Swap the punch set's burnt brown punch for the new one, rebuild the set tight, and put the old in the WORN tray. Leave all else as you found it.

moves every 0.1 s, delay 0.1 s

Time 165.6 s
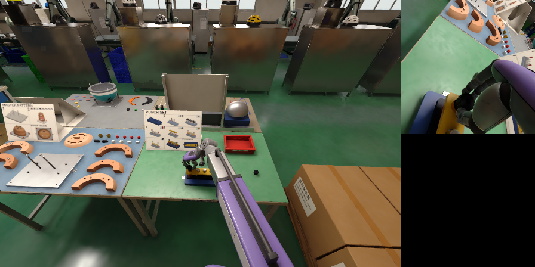C541 R484695395501600498412502548022t514529621i521566623m504565623r488562620l472564607e516640362

R499499499502560500500
R499499499502557500500t505516495
R499499500501557500500
R499499500501558500500
R499499501501560499500
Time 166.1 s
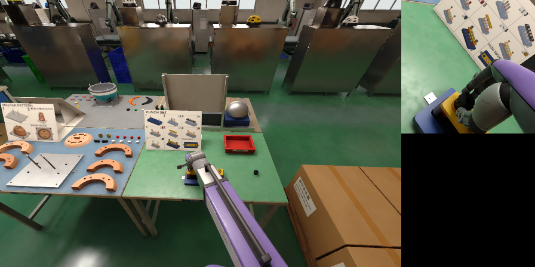C541 R484695395499600498480502598022t515530621i521567623m504566623r488562620l472564607e506640347

R499499501501562499500
R500499501501564499500
R500499502501563498500
R501499502500564498500
R501499502500564499500
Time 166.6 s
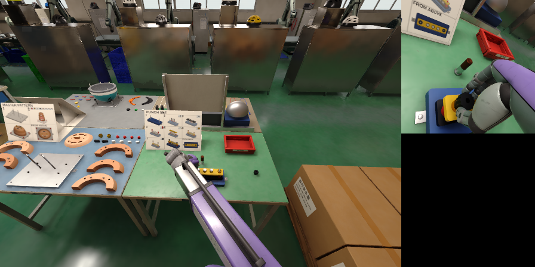C541 R484694396499600500579501561022t515530621i521567623m504566623r488562620l472564607e478640355

R501499501500564499500
R502499501499563499500t504514495
R502499501499555499500t502506498i500496499m500497499
R502499501499542499500t499500500i500501500m500501500
R502499500499514500500t500499500r500501500l500501500
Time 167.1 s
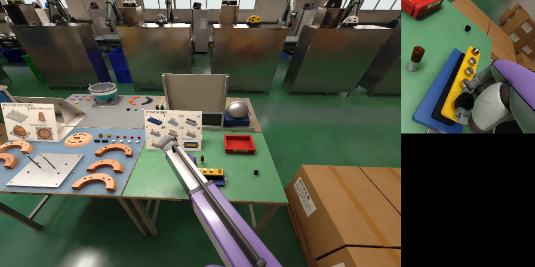C541 R484694396500600501596500473023t515529621i521568623m504566623r488562620l472564607e470641377

R501499500499485500500i500501500m500501500
R501499499500459500500t501500500i500501500m500501500r500502500l500502500
R500499499500445500500t500499500i500502500m500502500r500503500l500503500
R500499499500438500500t500494500i500506500m500506500r500507500l500507500
R500499498500437500500t500491500i500507500m500507500r500510500l501508500
